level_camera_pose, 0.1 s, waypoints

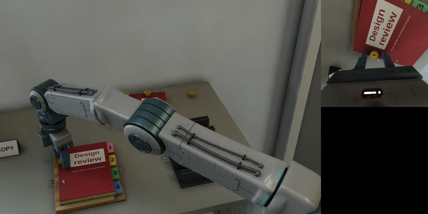R -306 796 852, 0 100 0, 60 0 -80, 46. Base. Camera 848, -1 59 81, 100 2 0
R423699463500600500560500420046 B500500500

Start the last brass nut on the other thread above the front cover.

R424696463500600500561500420046
